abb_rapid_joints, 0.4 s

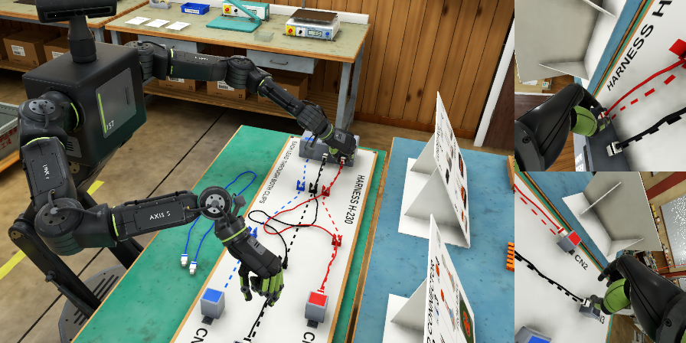R joints 70 47 -65 82 40 -71 27, 637 -355 128, 5 -32 -95, 100 3 4, 19, tips 16 23 124, 15 71 125, 6 43 74, -10 41 66, -21 39 60. L joints 78 33 -93 57 40 -59 35, 686 357 52, 0 50 -87, -100 -2 -1, 1, tips 18 -35 124, 16 -59 125, 6 -45 63, -10 -43 56, -22 -42 51. Torso joints 414. Base. Camera 831 -978 884, -26 79 -56, 95 33 2
T_ROB_R: MoveAbsJ [69.9,46.8,-64.9,81.6,40.3,-70.9,26.6], vmax, fine, tool0;
T_ROB_R: g_MoveTo 19.0;
T_ROB_R: Set_thumb [15.6,23.0,123.8];
T_ROB_R: Set_index [15.2,70.7,125.3];
T_ROB_R: Set_middle [6.5,43.2,74.1];
T_ROB_R: Set_ring [-10.0,40.6,66.3];
T_ROB_R: Set_little [-21.1,39.4,59.9];
T_ROB_L: MoveAbsJ [78.5,32.9,-93.1,57.1,40.0,-58.7,34.9], vmax, fine, tool0;
T_ROB_L: g_MoveTo 1.3;
T_ROB_L: Set_thumb [18.4,-35.4,123.9];
T_ROB_L: Set_index [15.9,-58.5,124.8];
T_ROB_L: Set_middle [6.4,-45.0,63.0];
T_ROB_L: Set_ring [-10.0,-43.3,55.7];
T_ROB_L: Set_little [-21.8,-41.8,51.2];
Set_torso [414.2];
Set_base [0.0,0.0,0.0];

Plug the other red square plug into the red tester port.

T_ROB_R: MoveAbsJ [69.9,46.8,-64.9,81.7,40.3,-71.0,26.6], vmax, fine, tool0;
T_ROB_R: g_MoveTo 19.4;
T_ROB_R: Set_thumb [16.0,22.2,123.8];
T_ROB_R: Set_index [15.4,71.0,125.0];
T_ROB_R: Set_middle [6.5,43.3,74.3];
T_ROB_R: Set_ring [-10.1,40.6,66.2];
T_ROB_R: Set_little [-20.8,39.4,60.0];
T_ROB_L: MoveAbsJ [78.3,32.7,-93.1,56.4,39.5,-59.5,35.1], vmax, fine, tool0;
T_ROB_L: g_MoveTo 0.4;
T_ROB_L: Set_thumb [20.4,-69.1,107.2];
T_ROB_L: Set_index [23.2,-25.6,106.7];
T_ROB_L: Set_middle [6.4,-45.1,63.2];
T_ROB_L: Set_ring [-10.1,-43.5,55.3];
T_ROB_L: Set_little [-21.4,-41.8,51.3];
Set_base [0.0,0.1,0.0];
